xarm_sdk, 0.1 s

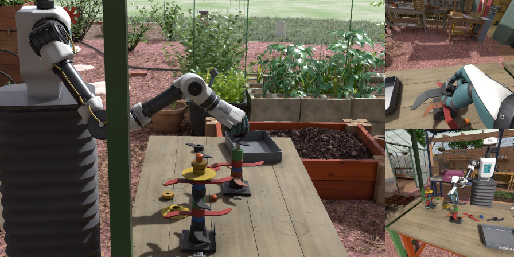R 607 -365 203, 31 39 -87, 79 -61 0, 18, tips 15 23 124, 14 69 125, 7 44 67, -10 40 59, -22 40 54. Base. Camera 190 -2082 788, 15 94 -31, 99 -15 1
arm.set_servo_cartesian([606.6, -365.0, 203.2, 179.7, -29.9, 52.4])
arm.set_gripper_position(160)
arm.move_thumb(14.9, 23.4, 124.0)
arm.move_index(14.4, 69.1, 125.3)
arm.move_middle(6.8, 43.9, 66.6)
arm.move_ring(-10.0, 40.3, 59.1)
arm.move_little(-21.5, 40.1, 54.0)
base.move(0.0, 0.0, 0.0)

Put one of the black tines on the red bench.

arm.set_servo_cartesian([606.2, -364.8, 244.7, 179.8, -29.9, 52.5])
arm.set_gripper_position(32)
arm.move_thumb(16.5, 43.7, 118.3)
arm.move_index(17.7, 47.6, 118.5)
arm.move_middle(6.8, 43.9, 64.6)
arm.move_ring(-10.0, 41.3, 57.0)
arm.move_little(-21.4, 41.0, 52.7)
base.move(-0.1, -0.1, 0.0)
